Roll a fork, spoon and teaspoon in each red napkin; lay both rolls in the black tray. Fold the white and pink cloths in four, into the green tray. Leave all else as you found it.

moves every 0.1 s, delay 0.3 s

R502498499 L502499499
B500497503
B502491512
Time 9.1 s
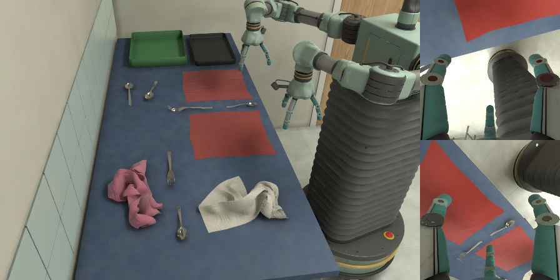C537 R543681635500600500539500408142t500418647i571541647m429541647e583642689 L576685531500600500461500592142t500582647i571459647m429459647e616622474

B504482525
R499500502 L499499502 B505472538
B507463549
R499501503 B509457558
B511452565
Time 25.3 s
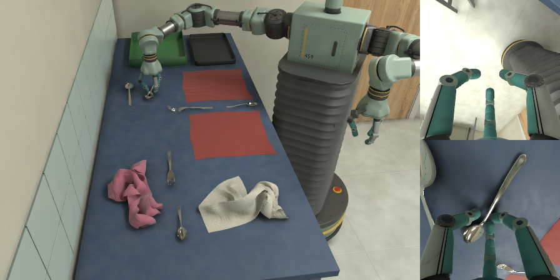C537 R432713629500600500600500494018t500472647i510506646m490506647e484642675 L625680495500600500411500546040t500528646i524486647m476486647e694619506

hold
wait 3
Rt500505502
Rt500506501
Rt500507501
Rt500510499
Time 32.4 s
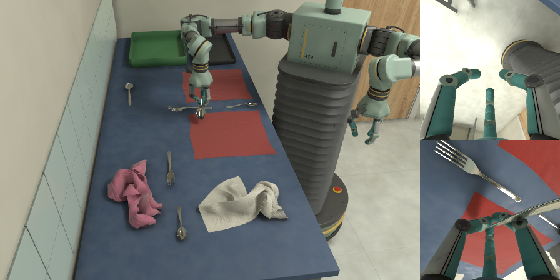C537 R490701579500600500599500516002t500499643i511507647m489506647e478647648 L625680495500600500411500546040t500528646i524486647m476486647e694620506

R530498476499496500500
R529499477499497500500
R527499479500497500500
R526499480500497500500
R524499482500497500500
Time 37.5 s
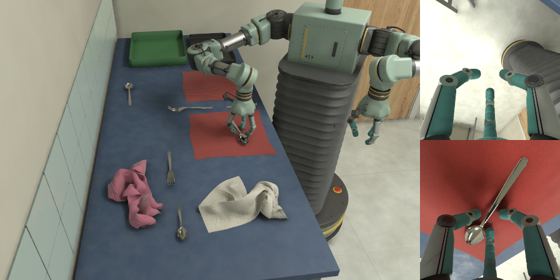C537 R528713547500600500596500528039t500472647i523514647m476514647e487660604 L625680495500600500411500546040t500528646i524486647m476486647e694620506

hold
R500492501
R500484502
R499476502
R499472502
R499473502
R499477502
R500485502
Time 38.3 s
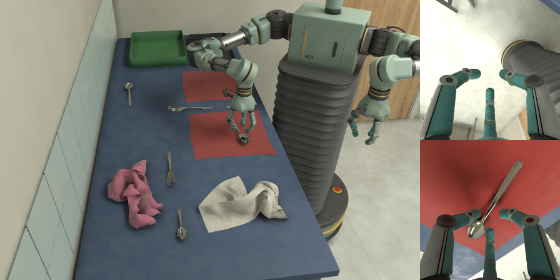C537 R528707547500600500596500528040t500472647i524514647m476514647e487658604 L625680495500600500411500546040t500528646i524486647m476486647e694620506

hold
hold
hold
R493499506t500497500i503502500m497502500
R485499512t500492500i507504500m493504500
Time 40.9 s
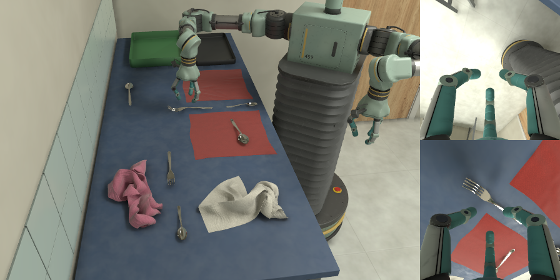C537 R469699592494600499597506524056t500464647i531518647m469518647e480643664 L625680495500600500411500546040t500528646i524486647m476486647e694620506

R457497534
R458497533500501502500
R460498531500501502500
R461499529
R463500526500501502500
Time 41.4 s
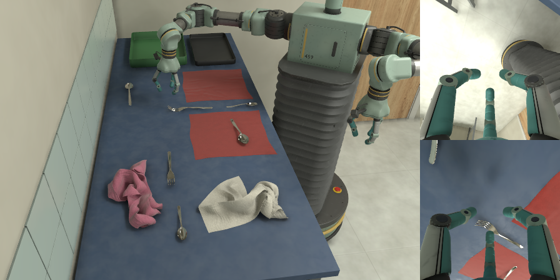C537 R450698606492600499597508522056t500464647i531518647m469518647e483641672 L625680495500600500411500546040t500528646i524486647m476486647e694620506

R464502522
R465504518
R466506514
R468506512
R470506511
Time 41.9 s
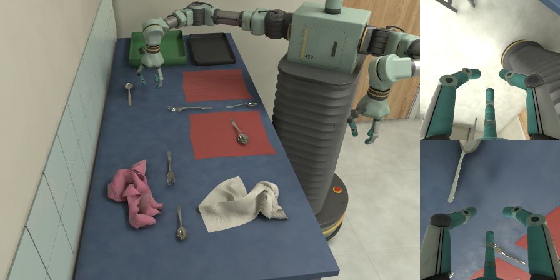C537 R432699619490600499597510521056t500464647i531518647m469518647e483641674 L625680495500600500411500546040t500528646i524486647m476486647e694620506

R472506510
R474505509
R476505509
R477505508
R479504508
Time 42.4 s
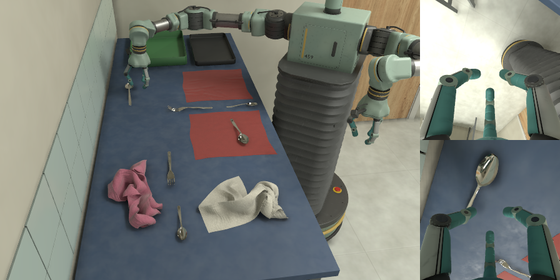C537 R416702625490600499597510521056t500464647i531518647m469518647e481643666 L625680495500600500411500546040t500528646i524486647m476486647e694620506

R487502505
R495500503
hold
hold
hold
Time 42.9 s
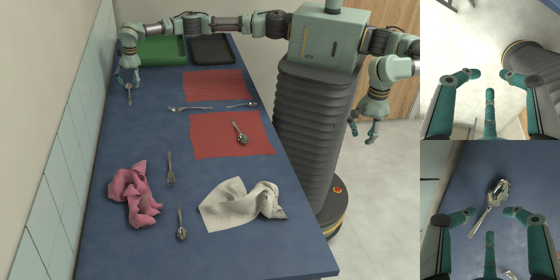C537 R406705628490600498597510521056t500464647i531518647m469518647e478645653 L625680495500600500411500546040t500528646i524486647m476486647e694620506

hold
hold
R502498500
R503497499
hold
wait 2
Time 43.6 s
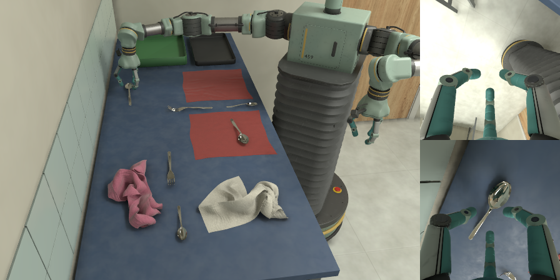C537 R405705628490599499597510521056t500464647i531518647m469518647e478645653 L625680495500600500411500546040t500528646i524486647m476486647e694620506

R503503501
R504508501
R504513501500501500500
R505515501
R505514501499501500500
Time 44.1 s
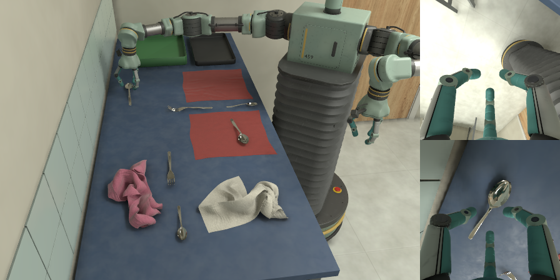C537 R406706628490599499597510521056t500464647i531518647m469518647e478645653 L625680495500600500411500546040t500528646i524486647m476486647e694620506

R504512501499501500500
R503506501
hold
R502499500
hold
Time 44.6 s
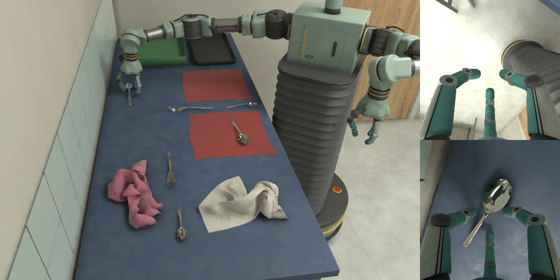C537 R407713628490599498598510519056t500464647i531518647m469518647e479648655 L625680495500600500411500546040t500528646i524486647m476486647e694620506

hold
Rt500505500i494497500m505497500
hold
Rt500505500i494497500m505497500
Rt500505500i494497500m505497500
Rt500505500i494497500m505497500
Rt500505500i494496500m505497500
Rt500505500i494496500m505497500
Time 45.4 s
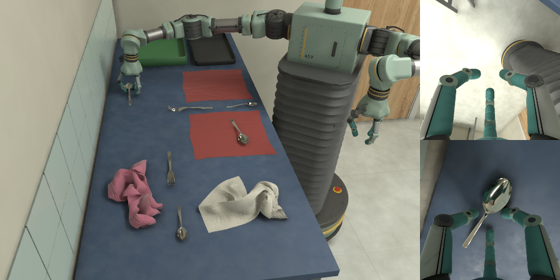C537 R407713628490599498598510519045t500469647i525515647m473515647e479648655 L625680495500600500411500546040t500528646i524486647m476486647e694620506

Rt500505500i494496499m505497499
Rt500505500i494496499m506497499
Rt500505500i495497500m505497500
Rt500505500i495497500m504498500
Rt500505500i495497500m504497500
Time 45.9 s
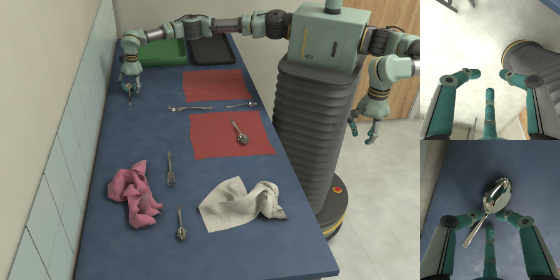C537 R407713628490599498598510519027t500477647i517510647m480511647e479648655 L625680495500600500411500546040t500528646i524486647m476486647e694620506

Rt500505500i495497500m505497500
Rt500506500i495497500
Rt500506500i495497500m505497500
Rt500501500i495497500m505497500
Rt500500499i496498499m505497499
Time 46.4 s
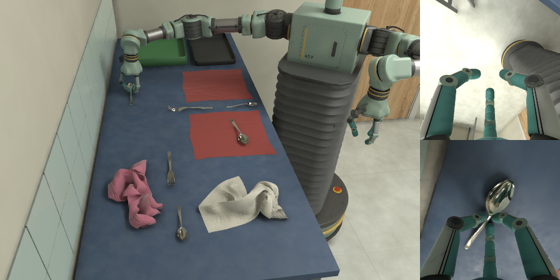C537 R407713628490599498598510519011t500484647i509505647m487507647e479648655 L625680495500600500411500546040t500528646i524486647m476486647e694620506

Rm506496499
Rt500507498i493496496m506497497
Rt500513494i485491490m513493491
Rt500518491i479488484m519489485
Rt500515491i478488483m519490485
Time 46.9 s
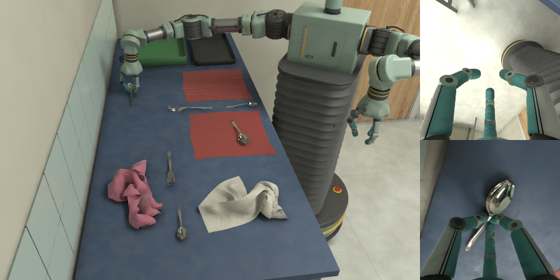C537 R407713628490599498598510519003t500486647i506503648m492504647e479648655 L625680495500600500411500546040t500528646i524486647m476486647e694620506

hold
Rm519491487
R501498500
hold
hold
